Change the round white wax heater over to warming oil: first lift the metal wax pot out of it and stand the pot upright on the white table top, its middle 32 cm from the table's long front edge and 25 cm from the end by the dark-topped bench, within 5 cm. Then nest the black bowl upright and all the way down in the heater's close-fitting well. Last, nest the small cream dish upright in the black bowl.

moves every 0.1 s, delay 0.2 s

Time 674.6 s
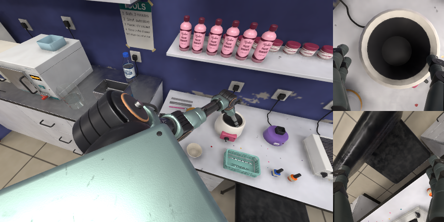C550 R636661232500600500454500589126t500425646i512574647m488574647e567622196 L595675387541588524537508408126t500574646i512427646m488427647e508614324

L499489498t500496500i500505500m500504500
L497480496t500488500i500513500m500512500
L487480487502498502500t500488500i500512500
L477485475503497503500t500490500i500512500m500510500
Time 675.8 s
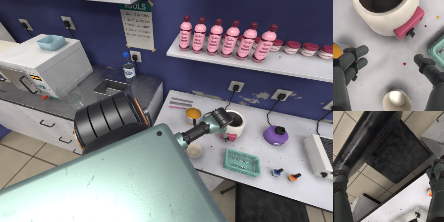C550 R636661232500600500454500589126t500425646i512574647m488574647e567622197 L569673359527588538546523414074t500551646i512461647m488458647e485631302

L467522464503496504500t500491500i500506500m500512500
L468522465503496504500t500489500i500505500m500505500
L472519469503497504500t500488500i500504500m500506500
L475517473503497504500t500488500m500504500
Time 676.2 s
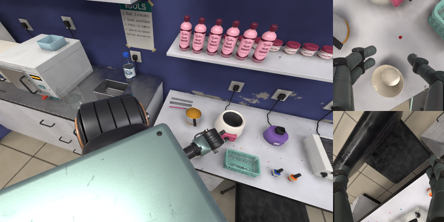C550 R636661232500600500454500589126t500425646i512574647m488574647e568622197 L555682344520588544549530418051t500540646i512472647m488471647e474634283

L481512480t500497499i500503499m500504499
L488507487501498501500t500491497i500508498m500509498
L493504493501499501500t500497500i500502500m500502500
Lt500490498i500505499m500505499
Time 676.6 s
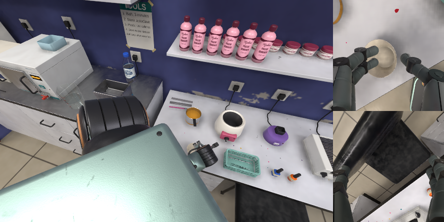C550 R636661233500600500454500589126t500425646i512574647m488574647e568622197 L546689334514587548550535421035t500529645i512476646m488476646e468632268

Lt500500501i500496501m500497501
hold
Li500496501
hold
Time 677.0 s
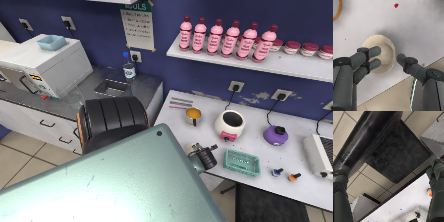C550 R636661233500600500454500589126t500425646i512574647m488574647e568622197 L545690332513587548550536422026t500522644i512479646m488479646e468631265

Lm500499500
L500500501
hold
L499499500
hold
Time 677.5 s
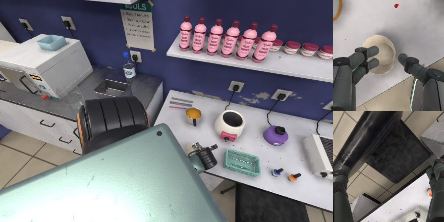C550 R636661233500600500454500589126t500425646i512574647m488574647e568622197 L545690333513587548550536422031t500524645i512476647m488476647e468631265

hold
L499505499
L499511499
L499514500
L498514500
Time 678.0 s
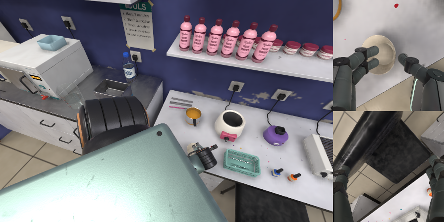C550 R636661233500600500454500589126t500425646i512574647m488574647e568622197 L545691332513587548550536421031t500525645i512476647m488476647e468631266

L498514499
L498512499
L499507499
hold
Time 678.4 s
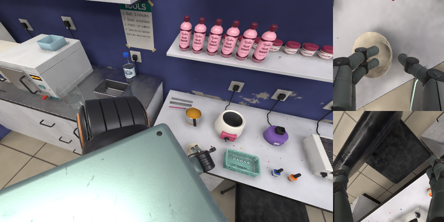C550 R636661232500600500454500589126t500425646i512574647m488574647e568622197 L544697332513587548550536422031t500525645i512476647m488476647e468632267

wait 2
Lt500496500i500505500m500505500
hold
Lt500496500i500505500m500505500
Lt500496500i500505500m500505500
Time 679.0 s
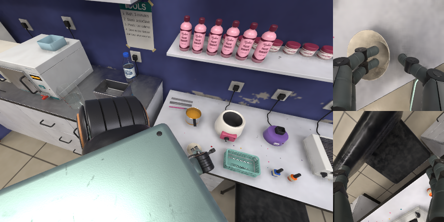C550 R636661233500600500454500589126t500425646i512574647m488574647e568622197 L544699332513587548550536422029t500524645i512477647m488477647e468632267

Lt500496500i500505500m500505500
Lt500496500i500505500m500505500
Lt500496500i500505500m500505500
Lt500496500i500505500m500505500
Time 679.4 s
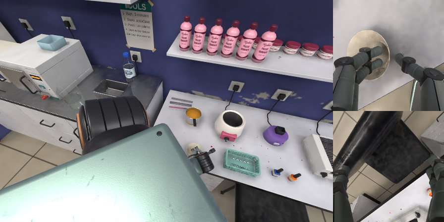C550 R636661233500600500454500589126t500425646i512574647m488574647e568622197 L544699332513587548550536422019t500519645i512483647m488483647e468632267

Lt500496500i500505500m500505500
Lt500496500i500505500m500505500
Lt500496500i500503500m500505500
Lt500496501i500500499m500503500
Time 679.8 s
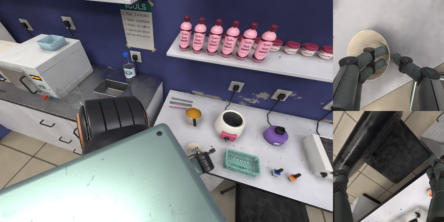C550 R636661233500600500454500589126t500425646i512574647m488574647e568622197 L544699332513587548550536422007t500514645i512489647m488489647e468632267

Lt500500501i500501499m500501499
Lt500493497i500508497m500507497
Lt500486492i500514494m500513494
Lt500480488i500518492m500517491
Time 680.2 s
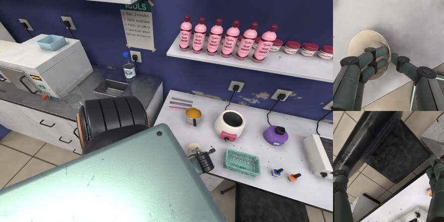C550 R636661233500600500454500589126t500425646i512574647m488574647e568622197 L544699332513586548550536422003t500511646i512490647m488491647e468632267

Lt500481489i500516493m500516492
Li500516493
Lm500516493
hold
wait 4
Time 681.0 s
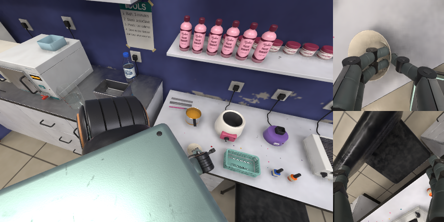C550 R636661233500600500454500589126t500425646i512574647m488574647e568622197 L544699332513586548550536422000t500509645i512493646m488493646e468632267

L502489501
L506479504
L514470511499500499500
L521466517498500499500
L529464522497501498500
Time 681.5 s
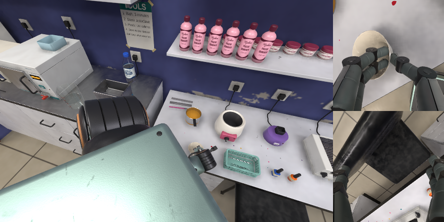C550 R636661233500600500454500589126t500425646i512574647m488574647e568622197 L546694333513587548550536421000t500509644i512492647m488493647e469632267

L533467524497501498500
L535467526497501498500
L534467526497501498500
L534468526497501498500
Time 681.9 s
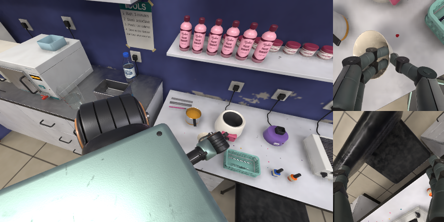C550 R636661232500600500454500589126t500425646i512574647m488574647e568622197 L560679343517588544551531419000t500509644i512492647m488493647e478633278

R498499499 L535470526497501498500
L537475527497501498500
L539480529496502498500
L540487530496502498500
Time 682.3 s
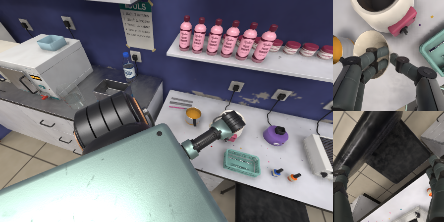C550 R636661232500600500454500589126t500425646i512574647m488574647e567622197 L576666356520590539550525417000t500509644i512492647m488493647e493631294

L542491531497501497500
L540496529497501497500
L534498525498501498500
L527498519498501498500
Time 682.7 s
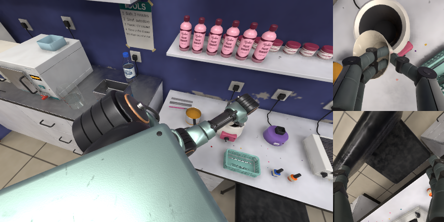C550 R636661232500600500454500589126t500425646i512574647m488574647e567622196 L594661369523591534549519415000t500509644i512492647m488493647e510621309

L518499512
L508499506
L502498501
L499498499500500499500
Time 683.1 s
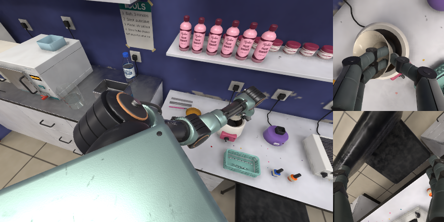C550 R636661232500600500454500589126t500425646i512574647m488574647e567622196 L605661377525592531549516414000t500509644i512492647m488493647e521610316

hold
L498499499
hold
L499500499
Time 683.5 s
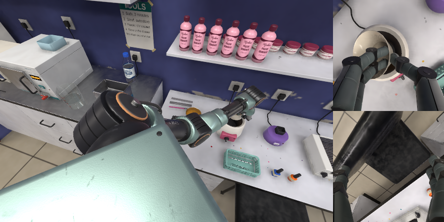C550 R636661232500600500454500589126t500425646i512574647m488574647e567622196 L605661377526592531549515414000t500509644i512492647m488493647e522609317

L499505500
L499513500
L498520499501501500500
L498524499
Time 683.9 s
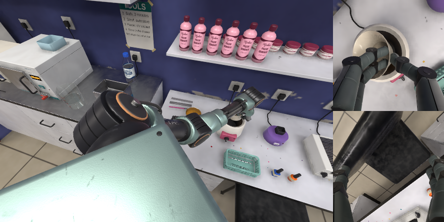C550 R636661232500600500454500589126t500425646i512574647m488574647e567622196 L605664377526592531549515414000t500509644i512492647m488493647e522609317

L498524499
L498520499
L499514499
L499510499
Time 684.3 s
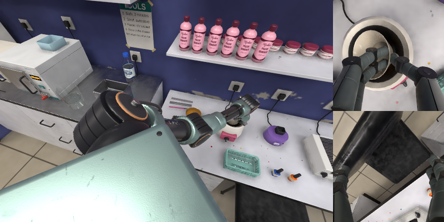C550 R636661232500600500454500589126t500425646i512574647m488574647e567622196 L605673378526592531548516414000t500509644i512492647m488493647e523609317

L499507499
L498505498
hold
L498500499
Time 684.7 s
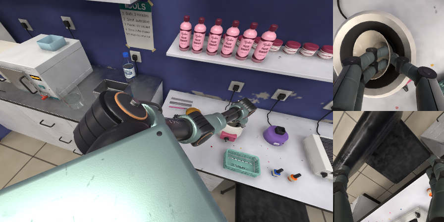C550 R636661232500600500454500589126t500425646i512574647m488574647e567622196 L605679378526591531548516414000t500509644i512492647m488493647e524607317

Lt500482491i500517492m500517491
hold
Lt500487493i500513494m500513494
Lt500495498i500504498m500504498
L499498498t500501500i500499500m500499500
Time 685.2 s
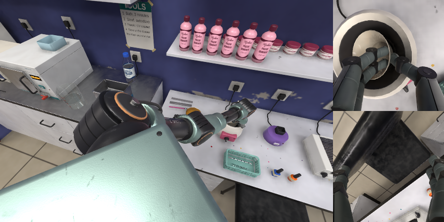C550 R636661232500600500454500589126t500425646i512574647m488574647e567622196 L605680378526591531548516414000t500509644i512492647m488493647e524607317

L499496498t500502500i500498500m500498500
L499495498t500503500i500497500m500497500
L499494499t500504500i500497500m500497500
L499493499t500504500m500497500
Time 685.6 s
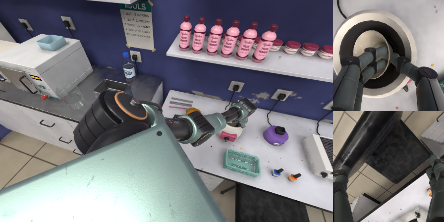C550 R636661232500600500454500589126t500425646i512574647m488574647e567622196 L605679377526591531548516414003t500510644i512490647m488490647e524607317

L498493499t500503500i500498500
L498492500
L499489500t500500501i500498499m500498499
L499486499
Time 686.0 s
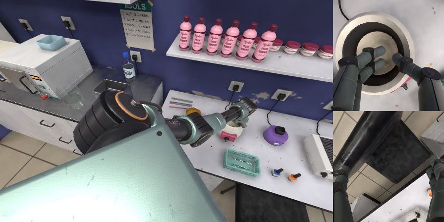C550 R636661232500600500454500589126t500425646i512574647m488574647e567622196 L605677377526591531548516414010t500515645i512487647m488487647e523608317

L499484499t500500501i500499500m500498500
L499483499t500501500
L499488499
hold
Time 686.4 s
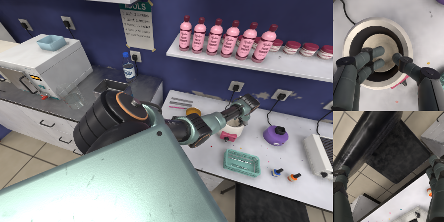C550 R636661232500600500454500589126t500425646i512574647m488574647e567622196 L605671377526591531548516414012t500515646i512485646m488486646e522609317

hold
L494493500499499500500t500504500i500496500m500496500
L490488499497498499500t500513500i500487500m500488500
L487485498496497498500t500520500i500480500m500480500
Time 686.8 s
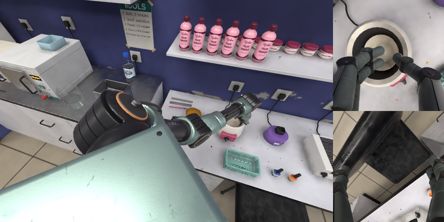C550 R636661232500600500454500589126t500425646i512574647m488574647e567622196 L605669377526591531548516414013t500516645i512485647m488485647e522609317

L486483498496497497500t500525500i500475500m500475500
L486483498496497498500t500526500i500473500m500472500
L486483499496497498500t500527500i500472500m500472500
L487483499496497498500t500528500i500475500m500474500
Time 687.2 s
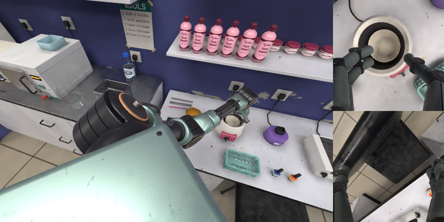C550 R636661232500600500454500589126t500425646i512574647m488574647e567622196 L599663377528592527552509415058t500539646i512463647m488463647e517613318

L486484498496497498500t500524499i500476499m500476499
L488485498496497498500t500514499i500485499m500485499
L489487499497497498500i500492499
L493492499t500502500m500498500
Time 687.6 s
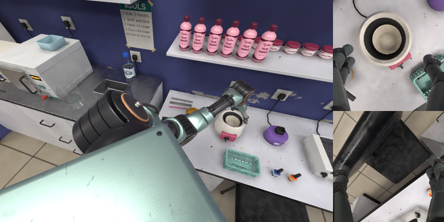C550 R636661232500600500454500589126t500425646i512574647m488574647e567622196 L594656376529593523556503417124t500572646i512431647m488430647e511615320

Li500499500
hold
hold
hold
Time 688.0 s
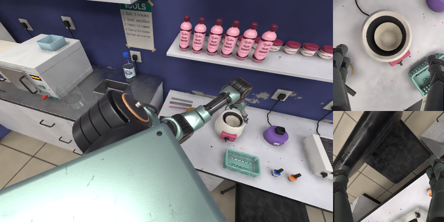C550 R636661232500600500454500589126t500425646i512574647m488574647e567622196 L592654376530593522558500418126t500575645i512426646m488426647e508616321

hold
L499498499
hold
hold
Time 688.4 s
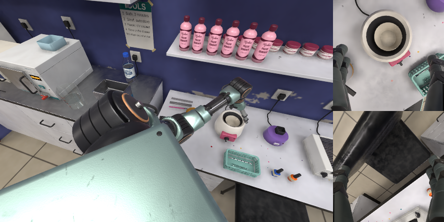C550 R636661232500600500454500589126t500425646i512574647m488574647e567622196 L592654376530593522558500418126t500575645i512426647m488426647e508616321

hold
hold
hold
hold
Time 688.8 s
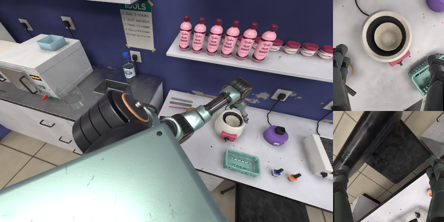C550 R636661232500600500454500589126t500425646i512574647m488574647e567622196 L592654376530593522558500418126t500575645i512426647m488426647e508616321

done
